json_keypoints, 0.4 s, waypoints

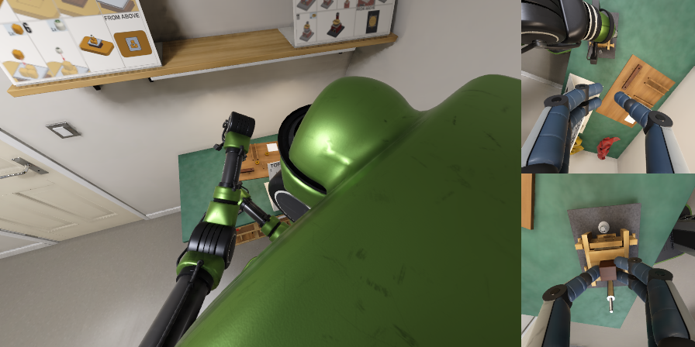R 430 -265 941, 0 1 -100, -95 30 0, 17, tips 0 -17 145, 12 17 146, -12 17 146. L 432 -376 1202, -1 0 -100, 94 -33 -1, 16, tips 0 17 146, 12 -16 146, -12 -16 147. Base. Head -54 57. Camera 74 -59 1801, 32 -43 -84, -81 -59 0
{"right": {"points": [430.0, -265.6, 1060.5, 447.7, -270.3, 940.5, 412.3, -259.2, 940.5], "thumb": [0.0, -17.4, 145.2], "index": [11.5, 16.7, 146.4], "middle": [-11.5, 17.0, 146.4]}, "left": {"points": [433.3, -376.0, 1322.2, 449.5, -382.0, 1202.1, 415.1, -369.9, 1202.4], "thumb": [0.0, 17.4, 145.9], "index": [11.5, -16.0, 146.4], "middle": [-11.5, -16.2, 146.6]}, "base": [0.0, 0.0, 0.000], "head": [-0.936, 1.003]}

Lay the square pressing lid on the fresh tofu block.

{"right": {"points": [431.4, -266.0, 1048.7, 441.8, -268.3, 928.7, 420.5, -261.7, 928.8], "thumb": [0.0, -8.1, 142.1], "index": [11.5, 7.1, 142.8], "middle": [-11.5, 8.3, 143.5]}, "left": {"points": [433.4, -376.0, 1322.2, 449.8, -382.1, 1202.0, 414.8, -369.9, 1202.3], "thumb": [0.0, 16.7, 145.9], "index": [11.5, -16.3, 146.5], "middle": [-11.5, -16.5, 146.6]}, "base": [0.0, 0.1, 0.000]}
